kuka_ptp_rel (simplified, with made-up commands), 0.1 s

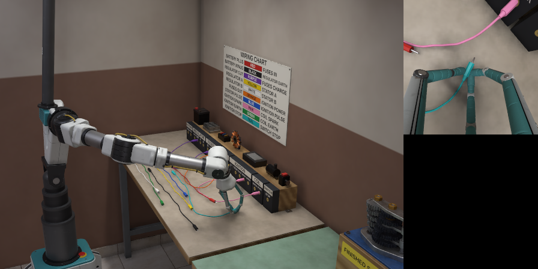R joints 106 74 -117 50 -62 62 -133, 625 -674 12, 35 7 -93, 20 -98 0, 4, tips 0 -18 198, 5 1 200, -2 2 198. Torso joints 264. Base. Camera -322 -2151 997, 44 83 -34, 88 -47 0

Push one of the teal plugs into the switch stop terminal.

PTP_REL {A1 1.08, A2 -0.83, A3 0.30, A4 -1.39, A5 -0.76, A6 1.34, A7 1.46}
GRIP(29.8)
SET_thumb({thumb_x 0.0, thumb_y -3.5, thumb_z 1.7})
SET_index({index_x 4.5, index_y 2.5, index_z 3.0})
SET_middle({middle_x -4.0, middle_y 2.2, middle_z 3.0})
